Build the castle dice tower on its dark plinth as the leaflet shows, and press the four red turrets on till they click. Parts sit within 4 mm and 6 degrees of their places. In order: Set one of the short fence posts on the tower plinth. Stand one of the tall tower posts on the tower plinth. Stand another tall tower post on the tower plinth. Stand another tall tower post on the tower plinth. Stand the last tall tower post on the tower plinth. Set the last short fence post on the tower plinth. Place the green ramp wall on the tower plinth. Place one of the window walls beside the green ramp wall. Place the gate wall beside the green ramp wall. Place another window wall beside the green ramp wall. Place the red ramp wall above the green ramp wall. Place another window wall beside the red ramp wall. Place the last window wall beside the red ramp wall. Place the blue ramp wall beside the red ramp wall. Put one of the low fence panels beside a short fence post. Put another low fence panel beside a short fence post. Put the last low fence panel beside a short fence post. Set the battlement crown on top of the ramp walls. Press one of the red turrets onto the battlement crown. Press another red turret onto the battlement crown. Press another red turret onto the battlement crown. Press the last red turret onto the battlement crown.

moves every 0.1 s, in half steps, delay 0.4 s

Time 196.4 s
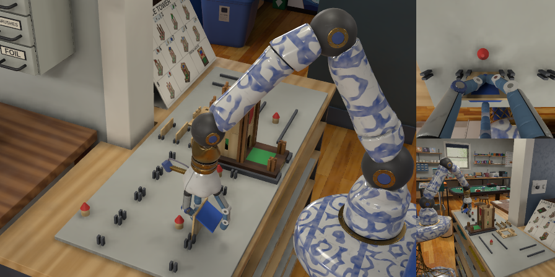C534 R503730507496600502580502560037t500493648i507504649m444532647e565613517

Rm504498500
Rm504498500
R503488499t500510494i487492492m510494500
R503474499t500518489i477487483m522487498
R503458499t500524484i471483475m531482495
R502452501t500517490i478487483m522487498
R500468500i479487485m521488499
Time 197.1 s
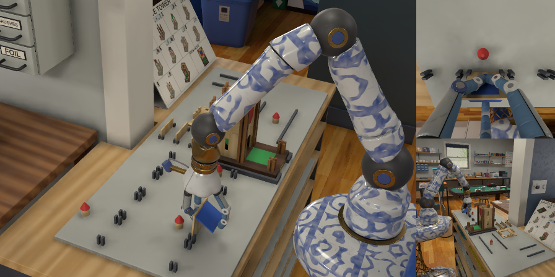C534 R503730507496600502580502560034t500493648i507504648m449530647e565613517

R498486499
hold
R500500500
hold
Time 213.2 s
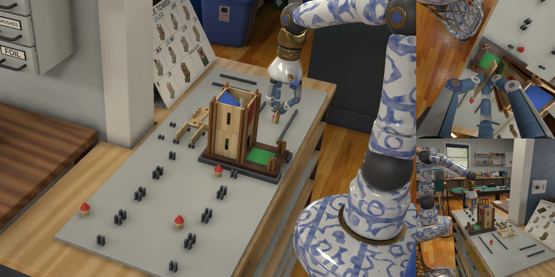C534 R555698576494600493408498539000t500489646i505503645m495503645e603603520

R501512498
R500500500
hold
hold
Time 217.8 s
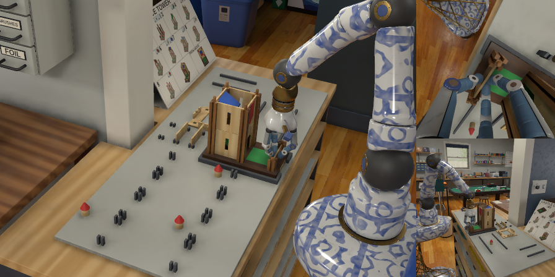C534 R556731574500600499409500541006t500486646i508505646m492505646e602609540

R500440500502502501500t500497500
R497410501503508499500m496502500
R490392505503514497500
R478386509503518497500
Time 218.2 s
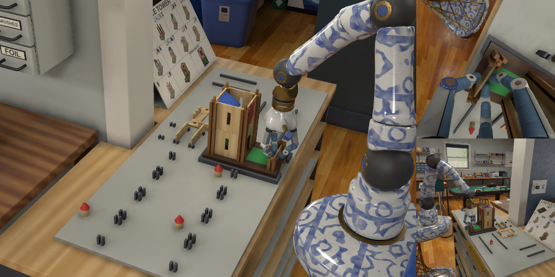C534 R556730574500600499409500541017t500482646i514508646m487508646e602609540

R469386515505520498500
R457390521505522498500
R448396526507524498500
R437404533507526498500
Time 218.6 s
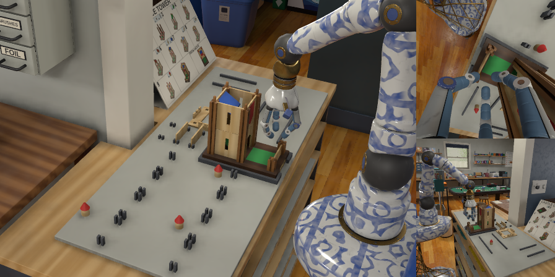C534 R554710575501600502412500547025t500479647i518510647m482511646e602604526

R430414536506528500500e487516566
R419426543508530501500e474526584
R410440549509530499500
R401460552511530500500
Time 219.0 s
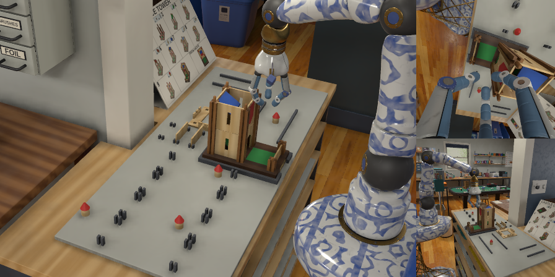C534 R545688580503600506420498561026t500479647i518510647m482511646e600603521

R396482554510530501500
R396510554512530502500
R400534554512532502500
R409560548512530502500
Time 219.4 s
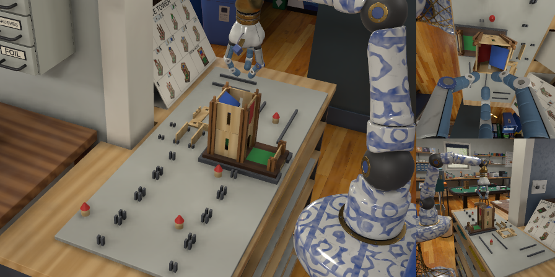C534 R528673589506599511434495575026t500479647i518510647m482511646e595608536

R419580541512528502500
R435598534512528502500
R448608528514526503500e453556519
R460614522511524504500
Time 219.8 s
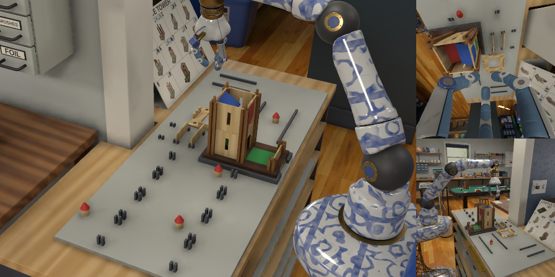C534 R507676600508598516453489587026t500479647i518510647m482511646e575621550

R469618516511522504500
R477620511509520503500
R485618507509518503500
R492602506508514503500
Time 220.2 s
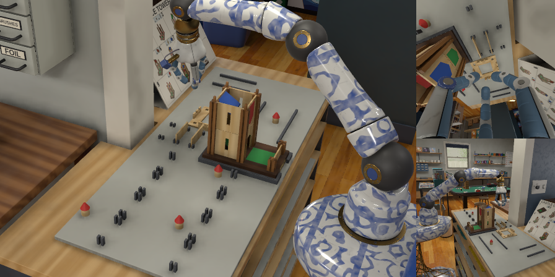C534 R494696607511597522470482594026t500479647i518510647m482511646e561635555

R496578501506508502500
R498544499501504503500
hold
hold
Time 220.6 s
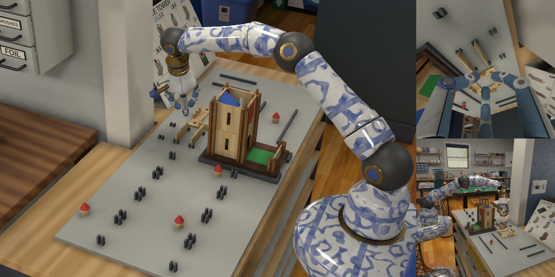C534 R490720609513596526484476596026t500479647i518510647m482511646e555644557

hold
hold
R503520503e505508510
R505540504499498502500
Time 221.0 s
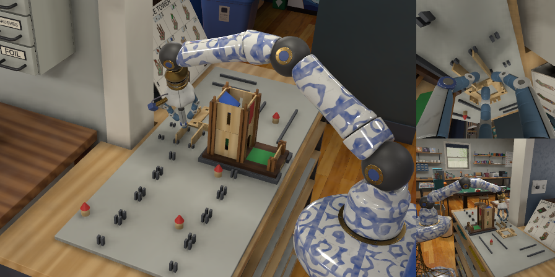C534 R490728609513595527487475596026t500479647i518510647m482511646e553647558

R503546503
R502538501
R500522500
hold
hold
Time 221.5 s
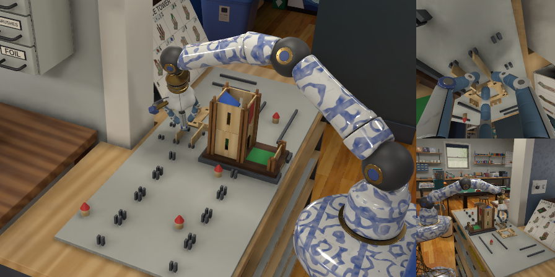C534 R490732610512596527487475596026t500479647i518510647m482511646e554648560

hold
R498500499t500505500i495497500m504498500
hold
R498498499t500505500i495497500m504498500
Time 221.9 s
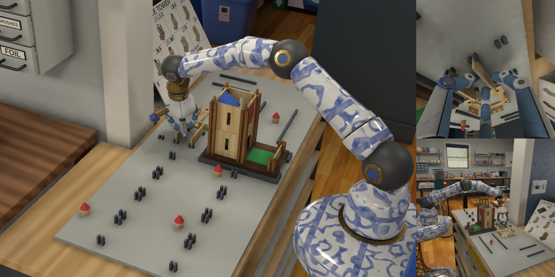C534 R491737610512596527487475596026t500479647i518510647m482511646e553650561

Rt500505500i495497500m504497500
Rt500505500i495497500m504497500
R500500500t500505500i495497500m504497500
Rt500505500i494497499m504497500
Rt500500499i499499499m505498500
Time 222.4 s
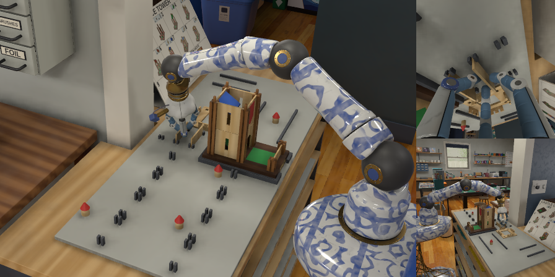C534 R490737610512596527487475596017t500484647i514508647m485509646e553650560

Rm505498500
Rm505498500
Ri497499499m504498499
R500498500t500509496i486493492m512494492
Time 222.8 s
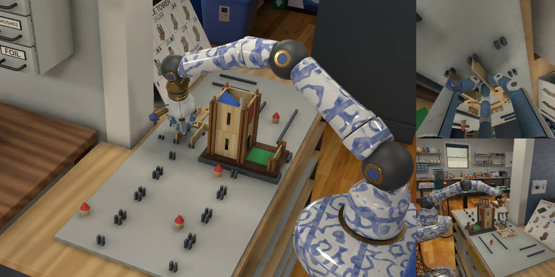C534 R490737610512596527487475596008t500489647i510506648m489506647e553650560

R500488500t500517491i476487484m521489484
R500474500t500522487i470483476m527486477
R500458500
R503452499
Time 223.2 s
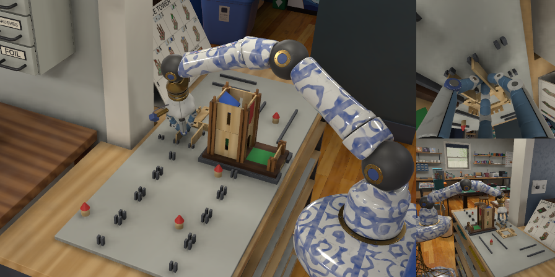C534 R490737610512596527487475596006t500488646i511506647m492504648e553650560

R501468498
hold
hold
hold
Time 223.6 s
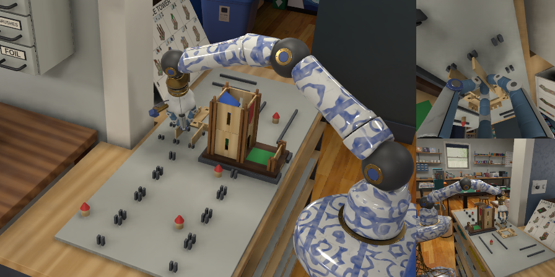C534 R490732610511596527487475596000t500492645i509505646m494501645e554648560

R502468501498492499500
R504436499496482501500
R511406498494470500500
R517390495494460500500e545450499
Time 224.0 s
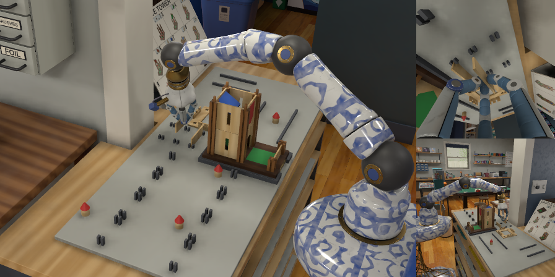C534 R490728609512596527486475596000t500492645i509505646m494501645e554647559

R524384492494452500500e558446497
R536386489491446501500
R548390485493440502500
R559396483495436502500
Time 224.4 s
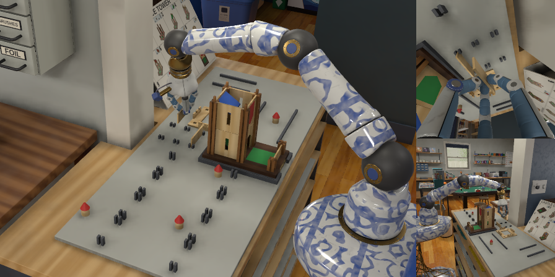C534 R491717609508596525475477594000t500492645i509505646m494501645e558641558

R574408478497434503500
R586422473497434503500
R598442469499434502500e610444459
R606460466501436503500e611448446
